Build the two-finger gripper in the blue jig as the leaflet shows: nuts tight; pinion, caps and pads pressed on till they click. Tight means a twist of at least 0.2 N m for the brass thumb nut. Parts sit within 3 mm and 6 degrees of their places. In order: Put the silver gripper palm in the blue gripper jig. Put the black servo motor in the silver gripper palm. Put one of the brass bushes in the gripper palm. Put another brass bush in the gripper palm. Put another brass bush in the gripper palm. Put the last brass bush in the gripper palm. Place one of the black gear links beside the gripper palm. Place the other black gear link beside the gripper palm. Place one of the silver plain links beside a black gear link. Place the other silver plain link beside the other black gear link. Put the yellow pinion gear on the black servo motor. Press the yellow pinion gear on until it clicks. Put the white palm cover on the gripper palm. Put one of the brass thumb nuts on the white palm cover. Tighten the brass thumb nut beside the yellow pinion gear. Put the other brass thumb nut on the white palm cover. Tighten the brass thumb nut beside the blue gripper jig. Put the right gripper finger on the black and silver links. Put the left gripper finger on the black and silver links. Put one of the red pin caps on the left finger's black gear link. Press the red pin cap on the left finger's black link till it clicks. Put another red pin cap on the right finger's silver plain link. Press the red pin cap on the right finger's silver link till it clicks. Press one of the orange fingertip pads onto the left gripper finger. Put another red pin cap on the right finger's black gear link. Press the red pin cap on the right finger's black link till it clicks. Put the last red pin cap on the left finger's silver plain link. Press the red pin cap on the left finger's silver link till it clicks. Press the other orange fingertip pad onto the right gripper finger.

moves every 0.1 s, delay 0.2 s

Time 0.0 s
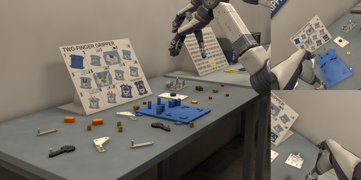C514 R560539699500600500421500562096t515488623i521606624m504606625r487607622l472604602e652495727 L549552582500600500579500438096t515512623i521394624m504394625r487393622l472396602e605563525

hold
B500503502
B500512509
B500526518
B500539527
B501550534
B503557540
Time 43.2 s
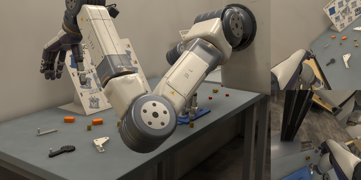C514 R545601550500600500511500401025t516519625i515574626m506544574r490540566l479539560e589526632 L455552481500600500571500430096t515512623i521394624m504394625r487393622l472396602e504563419

R504511501t499504500
R502511500t500502500
R500511500t500506499i500493499m500500498r500500498l500500499
R500509500t500502499i500497499m499500500r500501500l501500500
R499506500t500501500i500501500m500500501r500500501
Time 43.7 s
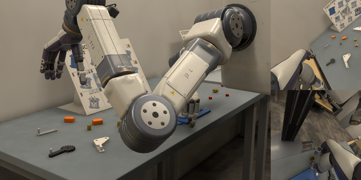C514 R547607550500600500511500401016t515524624i515568626m506544574r490540566l479539560e590529633 L455551481500600500571500430096t515512623i521394624m504394625r487393622l472396602e504563419

R500504500m500500501r500500501l500500501
hold
R500501500
hold
hold
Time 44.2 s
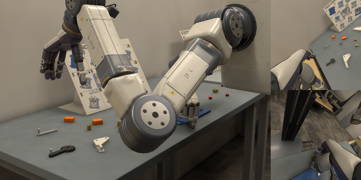C514 R547609550500600500511500401014t515526624i516567625m506544574r490540566l478539560e590531632 L455551481500600500571500430096t515512623i521394624m504394625r487393622l472396602e504563419

Rt500505500i500496500
hold
Rt500505500i500495500
Rt500504500i500495500
Rt499504500i500495500
Rt499504500i500495500
Rt499500500i500498500
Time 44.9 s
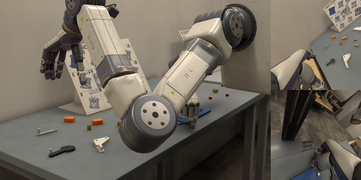C514 R547609550500600500511500401005t516532624i516562626m506544574r490540566l478539560e589531632 L455552481500600500571500430096t515512623i521394624m504394625r487393622l472396602e504563419

Rt501503499i501497499m500500499r500500499l501500499
Rm500500497r500500498l501500498
Rt501505499i501496499r500500497l500500497
Rm500500497
Rr500501498l500501498
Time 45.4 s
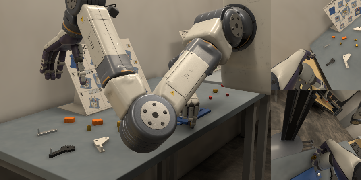C514 R547609550500600500511500401003t515534624i516559626m506544574r490540566l479539559e589531632 L455552481500600500571500430096t515512623i521394624m504394625r487393622l472396602e504563419

hold
hold
R500499500e499497500
R500497500e499496500
R500494500e500494501
R500490500e501494501
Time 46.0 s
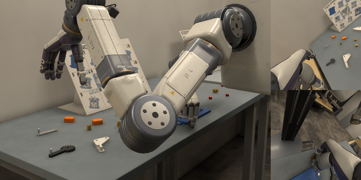C514 R547609550500600500511500401002t515534625i516559626m506544570r490541562l479540556e589531632 L455552481500600500571500430096t515512623i521394624m504394625r487393622l472396602e504563419

R500479500e503487503
R500468500e504482503
R499461502e505477504
R497462507e508478504 Le499499500
R492471517e512486506
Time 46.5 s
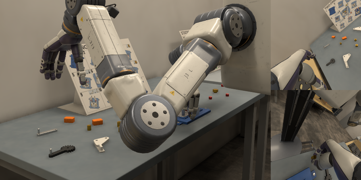C514 R547599550500600500511500401002t515534625i516559626m506544570r490541562l479540556e590526633 L455551481500600500571500430096t515512623i521394624m504394625r487393622l472396602e504563419

R486480529e513493506
R481492541e514503506
R478497549500499500500e513504506
R479503548e509507503
R480504541e504505502
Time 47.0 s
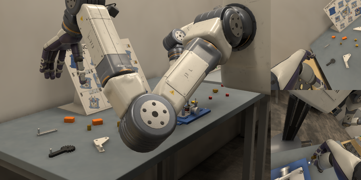C514 R542588560500600500511500401002t515534625i516559626m506544570r490541562l479540556e596520636 L455551481500600500571500430096t515512623i521394624m504394625r487393622l472396602e504563419

R486511527e500507500
R492515515
R497516506
R500512502
R500506501
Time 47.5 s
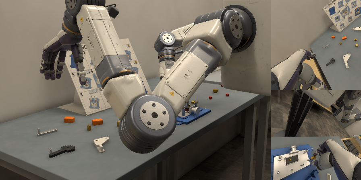C514 R534593578500600500512500401002t515534625i516559626m506544570r490541562l479540556e598524637 L455552481500600500571500430096t515512623i521394624m504394625r487393622l472396602e504563419

hold
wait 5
R500501499
R500502498
R500503498
R500503499
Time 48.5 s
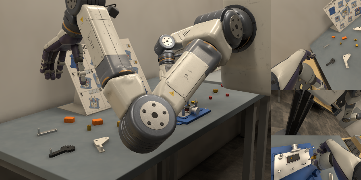C514 R534595578500600500512500401002t515534625i516559626m506544570r490541562l479540556e598525637 L455552481500600500571500430096t515512623i521394624m504394625r487393622l472396602e504563419

R500504500
R500505501
R500505501
R500505500
R500506500
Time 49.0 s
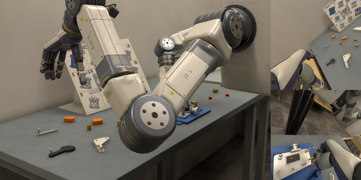C514 R534597578500600500512500401002t515534625i516559626m506544570r490541562l479540556e597527636 L455552481500600500571500430096t515512623i521394624m504394625r487393622l472396602e504563419

R500508500
R500509500
R500510500
R500510500
R500509500e496502498
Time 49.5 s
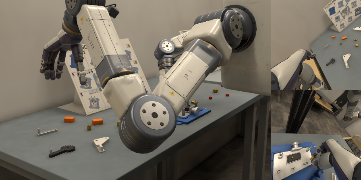C514 R534600578500600500512500401002t515534625i516559626m506544570r490541562l479540556e597529636 L455552481500600500571500430096t515512623i521394624m504394625r487393622l472396602e504563419

R500507500
R500506500
hold
R500503500
hold
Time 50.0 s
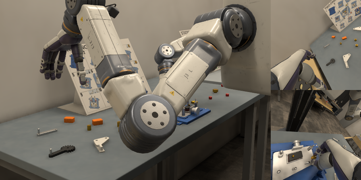C514 R534604578500600500512500401002t515534625i516559626m506544570r490541562l479540556e596530636 L455551481500600500571500430096t515512623i521394624m504394625r487393622l472396602e504563419

hold
hold
Rt501502499i500498499
Rt499500500i500500501
Rt500498500i500502500
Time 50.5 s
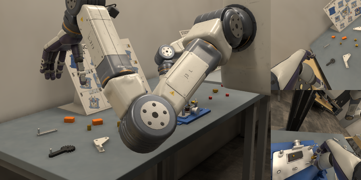C514 R534605578500600500512500401002t515534625i516559626m506544570r490541562l479540556e596531636 L455552481500600500571500430096t515512623i521394624m504394625r487393622l472396602e504563419

Rt500496500i500505500
Rt500496500
Rt500498500
Ri499502500m500500501r500500501l500500501
Ri499500500m500500502r500500502
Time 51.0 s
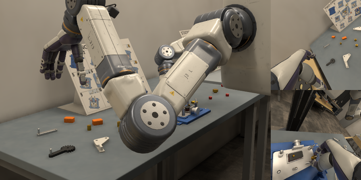C514 R534605578500600500512500401009t515530625i516564626m506544570r490541562l479540556e596531636 L455552481500600500571500430096t515512623i521394624m504394625r487393622l472396602e504563419

hold
Rl500499501
R500499500m500500501
hold
R500496500r500499501l501500501
R500493500m500500501
R500484500r500500501
R500474500m500500501r500500501l500500501
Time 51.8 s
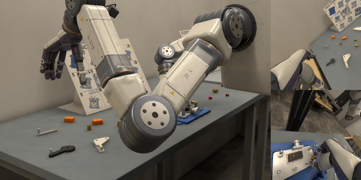C514 R534604578500600500512500401009t515530625i515564626m506544573r490540565l479539558e596530636 L455552481500600500571500430096t515512623i521394624m504394625r487393622l472396602e504563419

R497467500e502481502
R493467498500502500500e498482500
R484475494500504499500e489485496
R472486488500508499500m500500501
R460495484500511500500
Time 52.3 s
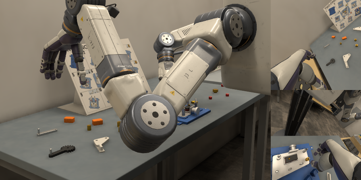C514 R533591577500600500510500401009t515530625i515564626m507543574r490540566l479539559e597524636 L455551481500600500571500430096t515512623i521394624m504394625r487393622l472396602e504563419

R452499481500514500500e466501482
R449500480500515500500e465501479
R447501479500515500500e463499476
R447505479500515501500
R446511479500515501500
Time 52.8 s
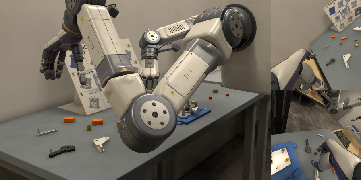C514 R512589569501600500490500400009t515530625i515564626m507543574r490540566l479539559e584523629 L455551481500600500571500430096t515512623i521394624m504394625r487393622l472396602e504563419

R447517479500515501500
R449523480500515501500
R457523483500513501500
R468519488501509501500e482521475
R480513493501506501500e491520484
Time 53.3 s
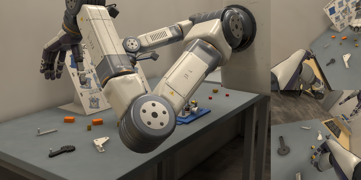C514 R487596559501600500466500406009t515530625i515564626m507543574r490540566l479539559e566528615 L455551481500600500571500430096t515512623i521394624m504394625r487393622l472396602e504563419

R491507497
hold
hold
hold
hold
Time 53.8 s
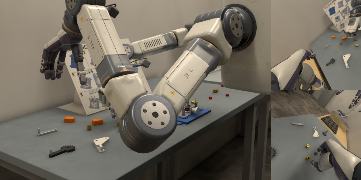C514 R480600556500600500460500408009t515530625i515564626m507543574r490540566l479539559e561535607 L455551481500600500571500430096t515512623i521394624m504394625r487393622l472396602e504563419

hold
hold
hold
R499500500
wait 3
R503504499t500496500i500504500e503507502
R505509498e504513502
R507512497
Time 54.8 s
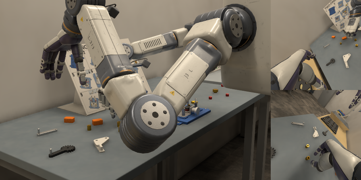C514 R480600556500600500460500408009t515530625i515564626m507543574r490540566l479539559e561535607 L455552481500600500571500430096t515512623i521394624m504394625r487393622l472396602e504563419

R505511498
R504512498e503512500
R502512499e502515498
R501511500e501515497
R500508501e502511498
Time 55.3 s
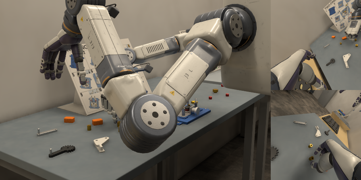C514 R482605555500600500460500408015t515526625i515568626m507544575r490540566l479539559e563540608 L455551481500600500571500430096t515512623i521394624m504394625r487393622l472396602e504563419

R500506500
R500504500
hold
R500501500
hold
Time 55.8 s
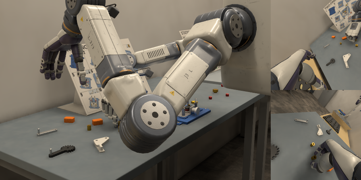C514 R483609556500600500460500408015t515526625i515568626m507544575r490540566l479539559e564545607 L455551481500600500571500430096t515512623i521394624m504394625r487393622l472396602e504563419

Ri499500499
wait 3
Rt500506500i500496501
hold
Rt500506500i501495500
R500501500t500505500i501492500
Rt500505500i501493500
Rt500505500i501493500
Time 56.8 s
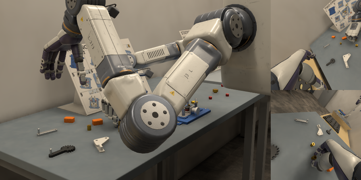C514 R483609555500600500460500408007t515531625i515564626m507543575r490540566l479539559e564545607 L455551481500600500571500430096t515512623i521394624m504394625r487393622l472396602e504563419

Rt500502499i501495498
Rt500504499i501494498m500500498r500500499l500500499
Rt500504498m500500497r500500498l500500498
Rm500500497r500500497l500500498
Rm500500498l500500498
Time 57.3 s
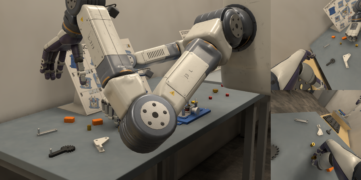C514 R483609555500600500460500408003t515533625i516559626m507544574r490540566l479539559e564545607 L455552481500600500571500430096t515512623i521394624m504394625r487393622l472396602e504563419

hold
hold
R500499500
R500498500
R500494500
R500489500
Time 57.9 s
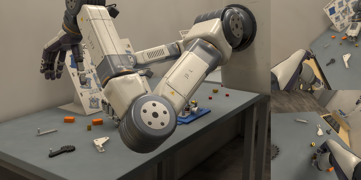C514 R483609555500600500460500408003t515534624i516559626m507544571r490540563l478539557e564545607 L455552481500600500571500430096t515512623i521394624m504394625r487393622l472396602e504563419

R502478501
R506468504500499500500
R516461511499498500500e512478522
R527461518499496500500
R540470525500495500500t501504499i500496499m500500499r500501499
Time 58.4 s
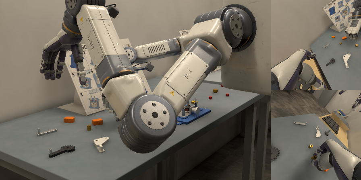C514 R484601556500600500460500408003t515533624i516558626m507544571r490540563l478539557e565541610 L455552481500600500571500430096t515512623i521394624m504394625r487393622l472396602e504563419

R547481528500494500500
R551491531500494499500e542494535
R552498532499493499500e545497532
R553501532500493499500
R552501532500493499500
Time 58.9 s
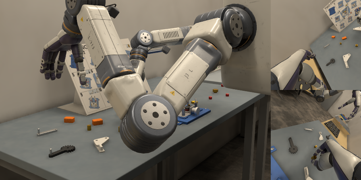C514 R502588567499600500467500405003t515533624i516559626m507544570r490541562l478539556e580534626 L455552481500600500571500430096t515512623i521394624m504394625r487393622l472396602e504563419

R552500532500493499500
R552501532499493499500e551499519
R551501531499493499500e551497516
R548502530500494499500e547497512
R540506524500495499500e538501507
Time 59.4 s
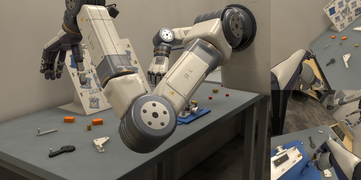C514 R527588583499600500478500402003t515533624i516559626m507544570r490541562l478539556e604534638 L455551481500600500571500430096t515512623i521394624m504394625r487393622l472396602e504563419

R529510517500496499500
R516514509
R507517504
R501513502
R500508501
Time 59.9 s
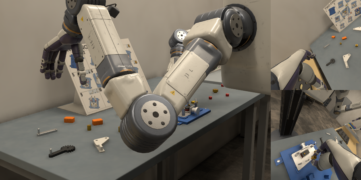C514 R544591593500600500486500401003t515533624i516558626m507544570r490541562l478539556e621535641 L455551481500600500571500430096t515512623i521394624m504394625r487393622l472396602e504563419

hold
hold
hold
hold
hold
hold
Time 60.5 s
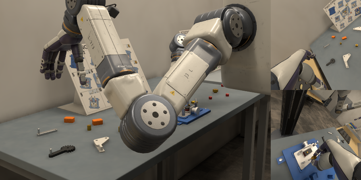C514 R544595593500600500486500401003t515533624i516559626m507544570r490541562l478539556e621537641 L455552481500600500571500430096t515512623i521394624m504394625r487393622l472396602e504563419

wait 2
R500501500
R500503500
R500504500
R500504500
R500504500
R500505500
R500505500
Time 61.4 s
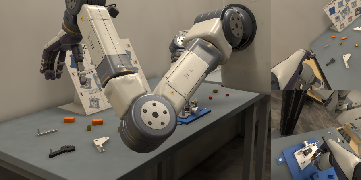C514 R544596593500600500486500401003t515533624i516559626m507544570r490541562l478539556e621537641 L455551481500600500571500430096t515512623i521394624m504394625r487393622l472396602e504563419

R500506500
R500508500
R500510500
R500510500
R500510500
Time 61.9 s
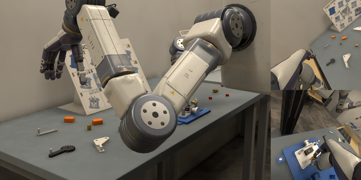C514 R544599593500600500486500401003t515533624i516559626m507544570r490541562l478539556e621539641 L455552481500600500571500430096t515512623i521394624m504394625r487393622l472396602e504563419

R500509500
R500508500
R500506500
R500504500
hold
